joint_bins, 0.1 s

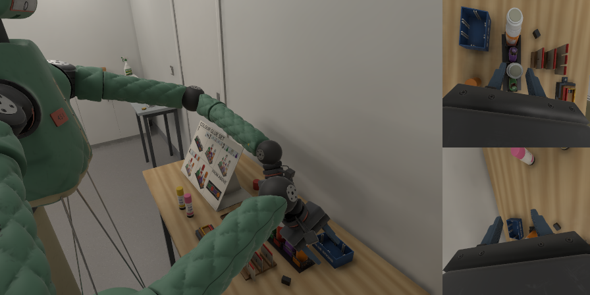R joints 43 61 -53 108 -142 71 123, 821 -446 209, 57 -15 -81, -82 -24 -53, 60. L joints 73 14 -94 82 -96 52 -19, 807 -210 141, 5 -48 -87, -99 -10 0, 42. Torso joints 812. Base. Camera 500 -892 756, 15 89 -44, 98 -20 -7

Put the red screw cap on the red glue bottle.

128 128 128 128 128 128 128 138 129 129 128 130 128 129 129 98 128 128 128 128
